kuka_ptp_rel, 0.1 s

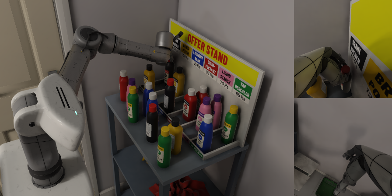R joints 16 127 16 104 120 -74 26, 489 -465 436, 0 0 -100, 100 0 0, 104, tips 9 -10 133, 25 112 135, 7 113 135, -11 113 131. L joints 97 79 -111 82 62 -67 142, 746 650 174, 52 7 -85, 13 -99 0, 22, tips 15 -31 133, 26 -70 135, 6 -68 134, -11 -44 68. Torso joints 653. Base. Camera 68 -439 826, 37 73 -58, 89 -45 0

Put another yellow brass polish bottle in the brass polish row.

L: PTP_REL {A1 0.19, A2 0.09, A3 0.09, A4 0.02, A5 0.10, A6 -0.19, A7 -0.22}
L: GRIP(6.5)
L: SET_thumb({thumb_x 0.2, thumb_y -1.0, thumb_z 0.2})
L: SET_index({index_x -0.6, index_y 1.0, index_z 0.0})
